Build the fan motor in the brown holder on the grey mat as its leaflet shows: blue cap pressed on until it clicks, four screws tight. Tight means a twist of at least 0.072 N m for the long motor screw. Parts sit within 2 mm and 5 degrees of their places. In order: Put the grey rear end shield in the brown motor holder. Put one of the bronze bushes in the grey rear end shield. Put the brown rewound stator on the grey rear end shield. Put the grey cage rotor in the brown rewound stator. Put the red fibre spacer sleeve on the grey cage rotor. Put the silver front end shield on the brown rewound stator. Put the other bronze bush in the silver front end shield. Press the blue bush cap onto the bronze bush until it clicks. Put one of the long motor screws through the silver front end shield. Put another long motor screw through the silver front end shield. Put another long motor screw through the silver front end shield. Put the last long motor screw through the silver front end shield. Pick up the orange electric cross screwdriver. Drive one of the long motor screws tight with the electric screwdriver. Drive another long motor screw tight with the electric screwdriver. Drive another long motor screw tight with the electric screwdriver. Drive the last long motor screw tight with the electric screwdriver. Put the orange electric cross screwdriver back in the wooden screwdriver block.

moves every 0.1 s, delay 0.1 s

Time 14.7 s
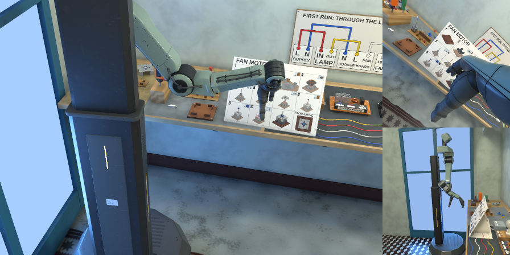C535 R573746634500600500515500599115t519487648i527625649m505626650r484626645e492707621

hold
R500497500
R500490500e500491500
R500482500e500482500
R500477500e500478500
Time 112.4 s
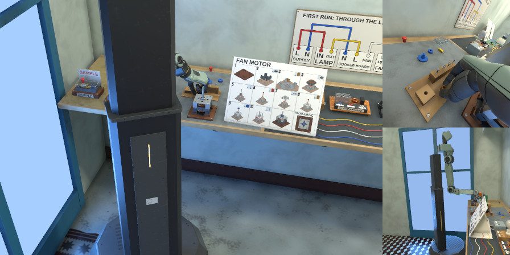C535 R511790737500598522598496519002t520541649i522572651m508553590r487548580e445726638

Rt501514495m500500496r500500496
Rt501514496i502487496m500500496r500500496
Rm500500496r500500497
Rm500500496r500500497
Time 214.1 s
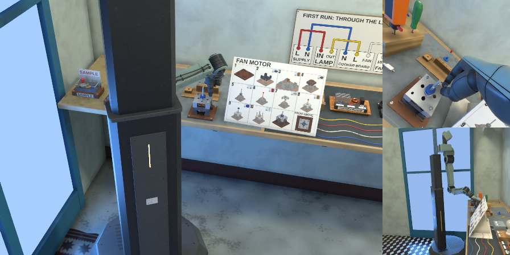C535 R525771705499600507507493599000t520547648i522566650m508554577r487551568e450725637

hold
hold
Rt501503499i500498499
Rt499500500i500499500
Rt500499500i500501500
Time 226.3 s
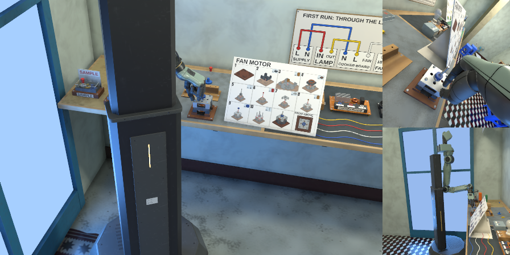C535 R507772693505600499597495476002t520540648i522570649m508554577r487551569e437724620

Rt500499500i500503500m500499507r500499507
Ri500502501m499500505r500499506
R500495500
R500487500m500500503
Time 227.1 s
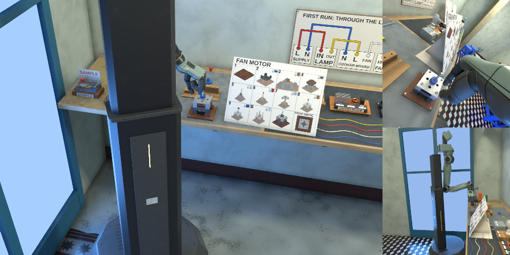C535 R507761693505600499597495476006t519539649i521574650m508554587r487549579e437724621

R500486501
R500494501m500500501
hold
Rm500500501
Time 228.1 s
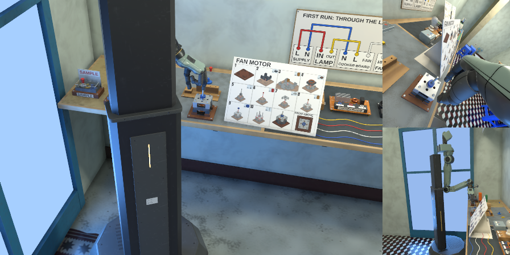C535 R507756693505600499597495476041t519518652i522597654m506560620r487549579e438725623

Rt501477496i507523496m502548517
Ri506513497m503525501
Rt500496499m501511500
Rm500507500
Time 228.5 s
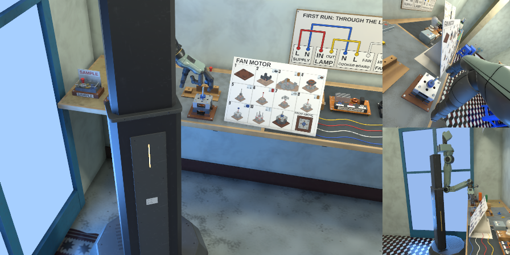C535 R507756693505600499597495476115t520488648i530625649m508621649r487549579e438725623

hold
R499496501500499500500t500507501i500497501m500494500
R497490503500497500500t500511501i500493501m500490500
R493485506500493500500t500512501i500490501m500488500
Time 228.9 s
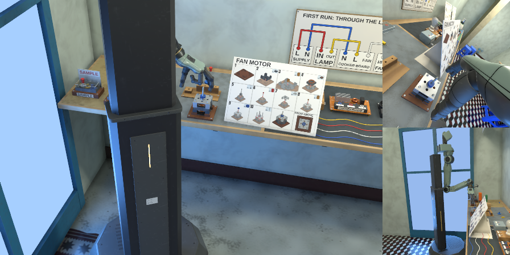C535 R507755694505600499597495477112t520491648i531624650m508622650r487549579e438725623

R490484509500489500500t500510500i500490500m500489500
R487484511500487500500t499510500i500490500m500489500
R485485513500485501500t499510500i500490500m500489500
R484486515500483501500t500511500i500490500m500489500
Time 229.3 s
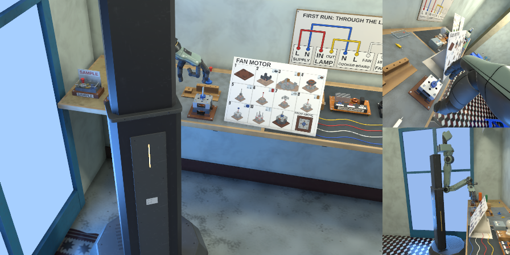C535 R502747698505600500600495494084t519506649i531610650m508607650r487549579e438725622

R484487515500483501500t500504500i500490500m500495500
R484488515500484501500t500502500i500497500m500495500
R484489515500484501500t500502500i500497500
R484489515500483501500i500497500
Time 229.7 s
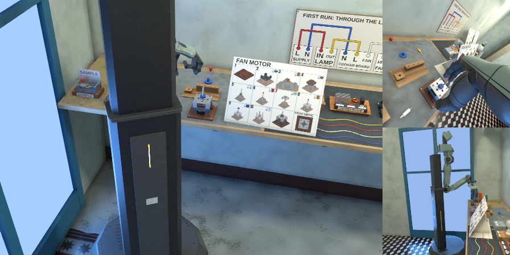C535 R495742705504600500598496520068t519512649i531600650m508598650r487549579e439725622

R484490515500483501500t500499500i500500499
R484491515500483501500t500504500i500499500m500498500r500500499
R484491514500483501500t500501500i500499500m501500500r500500501
R484491514500484501500t500502500m500499500r500500501
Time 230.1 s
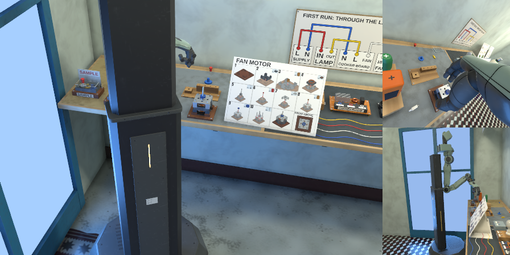C535 R487737712503600500589497545063t519515649i531599650m508596650r487549579e440725622

R484492515500484501500m500501500
R484493515500483501500
R484493515500483501500
R484493515500484501500
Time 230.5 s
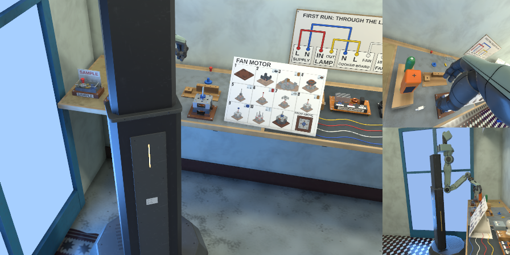C535 R480734718502600500575498566062t519515649i530597650m508597650r487549580e441725625

R484494515500484501500
R484495515500483501500
R484496515500483501500
R484496515500484501500
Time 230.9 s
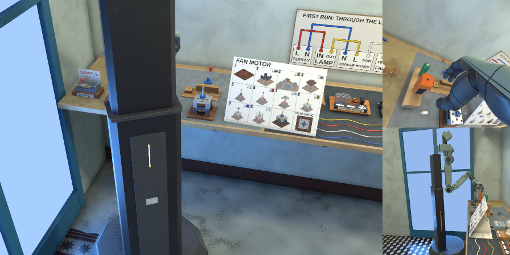C535 R473732725502600500555499583062t519515649i530597650m508597650r487549580e442725629

R484497514500484501500
R485500513500484501500
R487502513500486501500
R489505510500489501500
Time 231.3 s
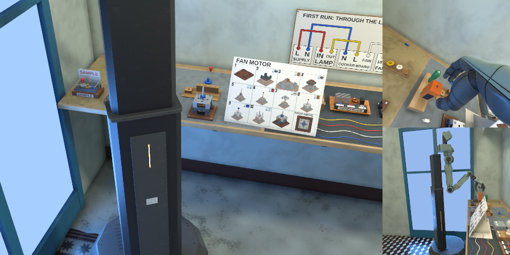C535 R466731731501600500533500594062t519515649i530597650m508597650r487549580e444726634

R492508506500493501500
R496507503501496501500
R499503501
R500501500500500500500
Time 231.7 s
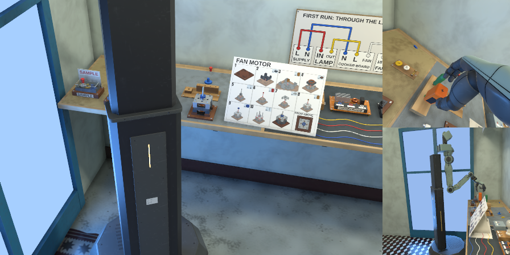C535 R463734734500600500524500597062t519515649i530597650m508597650r487549580e444726635

hold
hold
R501504499
R503509498
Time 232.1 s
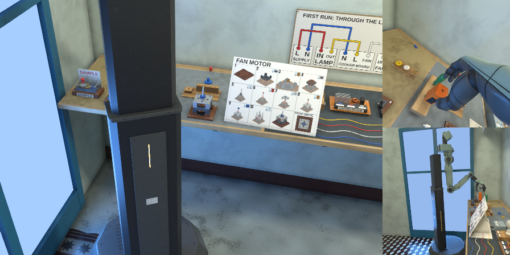C535 R463734734500600500524500597062t519515649i530597650m508597650r487549580e444726635

R503512499
R501514500
R500518500
R500522500
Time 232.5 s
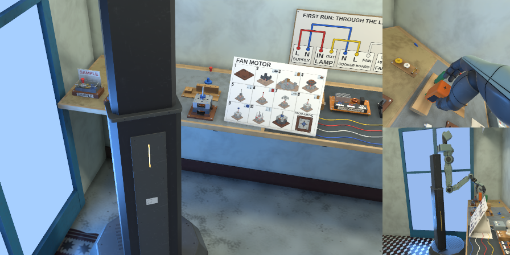C535 R464740734500600500524500597062t519515649i530597650m508597650r487549580e443726632

R500523499
R500522499
R500519500
R500515500
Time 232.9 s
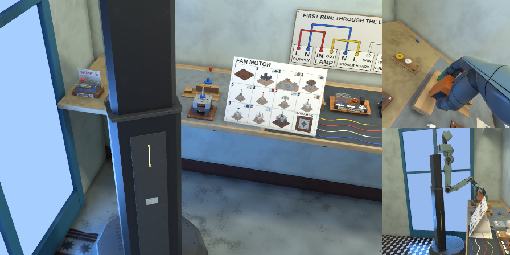C535 R464750733500600500524500597062t519515649i530597650m508597650r487549580e442725627

R500508500
R500502500
hold
R500500500500499500500t500501500i500498500m500498500
Rt500505500i500495500m500495500
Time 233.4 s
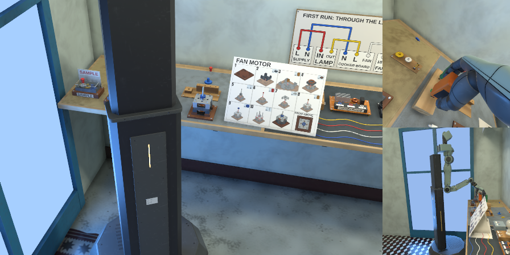C535 R464753733500600500524500597062t519515649i530597650m508597650r487549580e441725625

R500500500m500495500
Rt500504500i500495500m500495500
Rt500504500i500494500m500495500
Rt500504500i500494500m500495500
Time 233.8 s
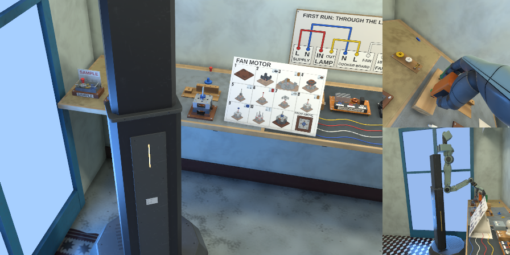C535 R464753733500600500523500597053t520520649i530592650m508591650r487549580e441725625

Rt500504500i500494500m500495500
Rt500505500i500494500m500495500
Rt500505500i500494500m500495500
Rt500505500i500499500m500495500
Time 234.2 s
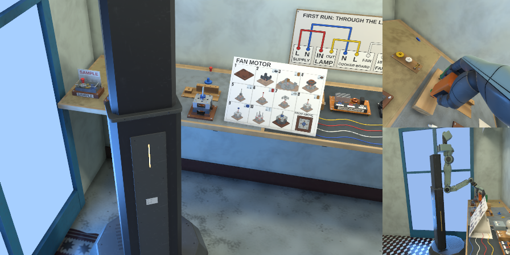C535 R464753733500600500523500597041t520525649i530585650m508585650r487549580e441725625

Rt500506499i500496499m500497499r500500499
Rt501518496i499491498m500493497r500500497
Rt502529492i498485496m499488495r500500496
Rt503531491i498484496m499486495r500500496
Rt503531490i498482495m499484494r500500496
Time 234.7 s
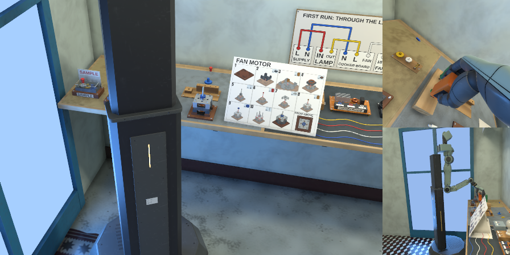C535 R464753733500600500523500597036t520527649i531583650m508583650r487549577e441725625

Rt503531491r500500497
Rr500500497
Rr500501497
hold
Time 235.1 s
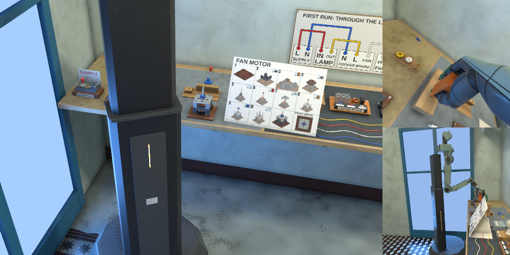C535 R464753733500600500523500597036t520528649i530583650m508583650r487549573e441725625

R500498500r500501497
R500491500
R500482500r500501497
R500470500
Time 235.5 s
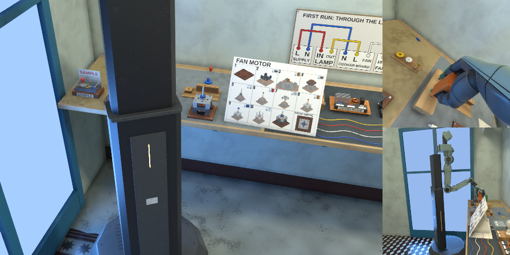C535 R464752733500600500523500597036t520528649i530583650m508583650r487550570e441725625

R500460500
R500452500
R503449499500501500500
R515456493500503501500
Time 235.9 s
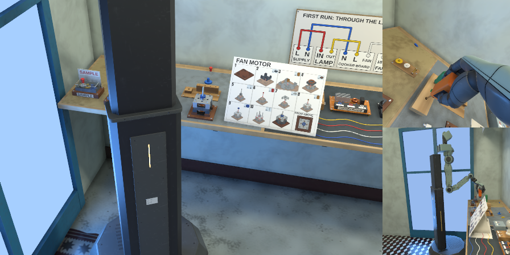C535 R464735733500600500523500597036t520528649i530583650m508582650r487551568e443726633

R529467485499506501500
R540480479499509500500
R545491476499510500500
R546498475499510500500
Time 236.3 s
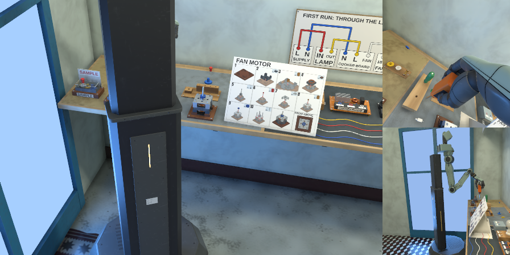C535 R475721728500600501532500595036t520528649i530583650m508582650r487551568e447725642

R546501475499511499500
R546506475500511499500
R546510476500510499500
R540513478499509499500
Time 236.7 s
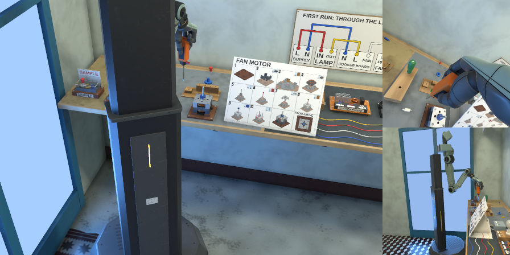C535 R495722717499600501546500589036t520528649i530583650m508582650r487551568e448725640

R532515482499507499500
R520516489499505499500
R510514494
R504508498500501499500
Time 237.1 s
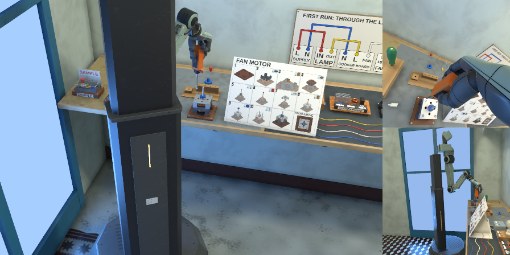C535 R509728709499600500555500583036t520528649i530583650m508582650r487551568e447725637

R501502499
hold
hold
R500502501499500500500
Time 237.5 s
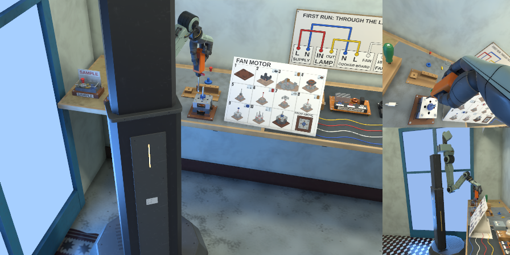C535 R510731708500600500556500583036t520528649i530583650m508582650r487551568e446726636

R500505502
R500504501
R500502500
R500503500
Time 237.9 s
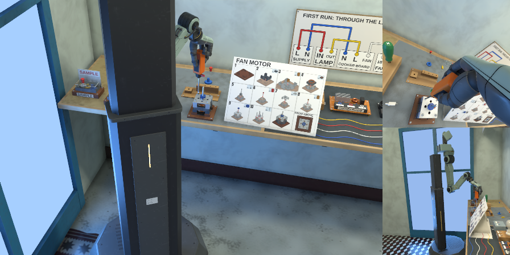C535 R511732709500600499556501583036t520528649i530583650m508582650r487551568e445726636

R500504500500501501500
R500506499
R500508500
R499509500
